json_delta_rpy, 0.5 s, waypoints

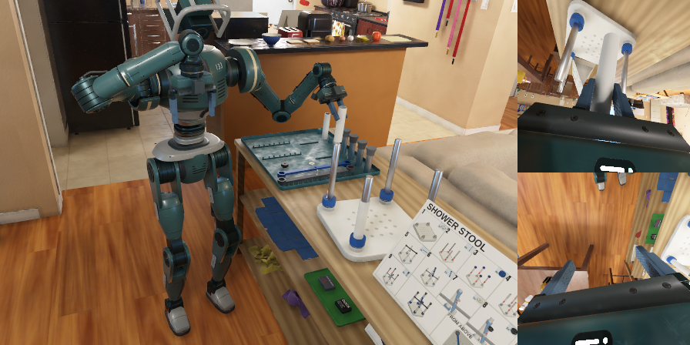R 377 -178 478, 0 0 -100, 0 100 0, 110. L 366 475 347, 69 -5 -72, 9 100 1, 32. Base. Camera 1397 -696 909, -70 53 -48, 58 81 4

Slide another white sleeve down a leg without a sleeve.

{"left": {"position": {"x": 133.2, "y": -116.6, "z": 80.3}, "rotation": {"roll": -0.3, "pitch": -0.3, "yaw": -21.2}, "grip": 0.00}, "base": {"forward": 0.0, "left": -0.1, "turn_left": 0.0}}
